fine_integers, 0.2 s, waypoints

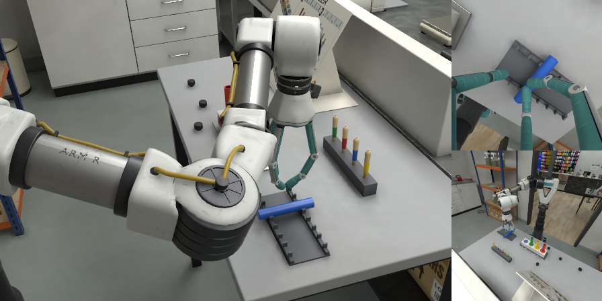R 567 -285 73, -9 2 -100, -26 -97 1, 22, tips 0 -38 199, 6 3 200, -6 3 199. Base. Camera 41 -855 679, 47 68 -56, 80 -60 -6
56719,-28487,7268,-31072,4127,1374,2179,0,-3818,19922,608,348,20001,-599,299,19917,0,0,0

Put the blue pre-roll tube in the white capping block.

55868,-31714,6421,-29917,5836,4491,2158,0,-3821,19918,517,401,20036,-563,284,19958,3,-2,-1
